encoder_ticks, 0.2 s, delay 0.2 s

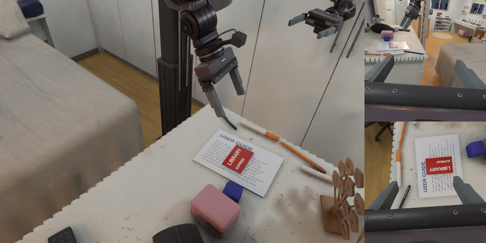R joints 124 -12 115 113 70 -6 -16, 494 -416 1183, 50 7 -86, 13 -99 0, 99. L joints 60 54 -68 94 -40 59 -134, 470 56 1220, -24 -97 -7, -97 24 2, 110. Torso joints 891. Camera 767 -887 1593, -51 54 -67, 73 68 0
3457,1907,3358,3335,2846,1984,1869,99,2726,2662,1278,3115,1588,2721,520,110,891

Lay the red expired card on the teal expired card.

done
